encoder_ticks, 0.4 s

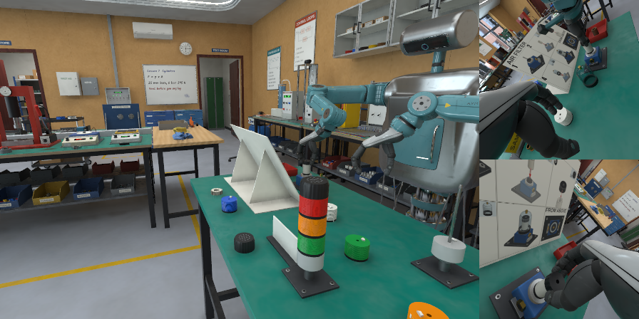R joints 100 26 -107 103 68 -105 147, 494 -186 117, 0 1 -100, 34 -94 -1, 30, tips 14 24 124, 24 69 125, 7 69 125. L joints 85 53 -81 122 67 -59 27, 463 133 164, 0 0 -100, -71 71 0, 60, tips 15 -9 124, 21 -84 125, 4 -84 125. Torso joints 289. Base. Camera 1084 731 398, -29 -92 -25, -95 31 -2
3187,2345,835,3217,2823,853,3718,30,14,24,124,24,69,125,7,69,125,3020,2654,1127,3438,2811,1375,2357,60,15,-9,124,21,-84,125,4,-84,125,289,0,0,2048

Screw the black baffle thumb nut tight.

3262,2240,721,3028,3097,876,3949,15,17,38,121,23,63,124,7,64,124,3022,2654,1129,3439,2813,1373,2358,60,15,-9,124,21,-83,125,4,-84,125,287,0,0,2048
